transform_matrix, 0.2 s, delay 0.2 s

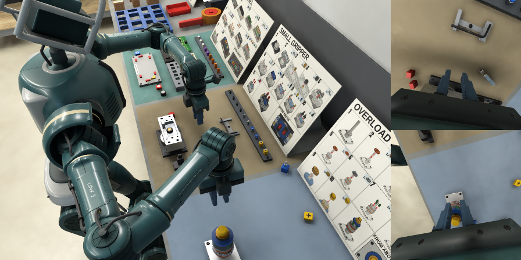R 350 -369 168, 0 1 -100, 100 1 0, 20. L 399 43 83, -1 1 -100, 11 -99 -1, 25. Base. Camera 200 -889 938, 14 71 -69, 96 -26 -7
right matrix: -0.008 1.000 -0.002 0.350 1.000 0.008 0.011 -0.369 0.011 -0.002 -1.000 0.168; gripper: 0.020
left matrix: 0.994 0.109 -0.006 0.399 0.109 -0.994 0.009 0.043 -0.005 -0.010 -1.000 0.083; gripper: 0.025
base: 0.000 0.000 0.000

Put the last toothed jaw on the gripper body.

right matrix: -0.007 1.000 -0.002 0.361 1.000 0.007 0.003 -0.430 0.003 -0.002 -1.000 0.174
left matrix: 0.718 0.696 -0.004 0.401 0.696 -0.718 0.007 -0.018 0.002 -0.008 -1.000 0.075
